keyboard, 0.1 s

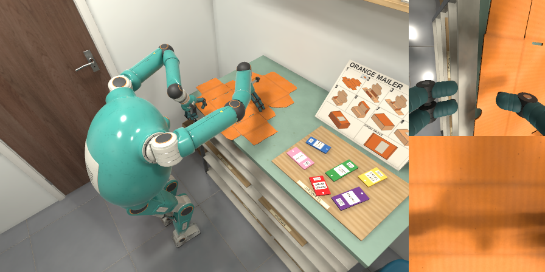R 134 981 1077, 14 99 8, 57 -1 -82, 126, tips 0 -102 125, 12 102 129, -12 103 128. L -141 950 993, 38 89 26, 74 -47 49, 40, tips 0 29 130, 12 -28 131, -12 -28 131. Base. Camera 979, -9 75 65, 99 12 0

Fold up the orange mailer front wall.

R> a1 L> a1 f1 s1
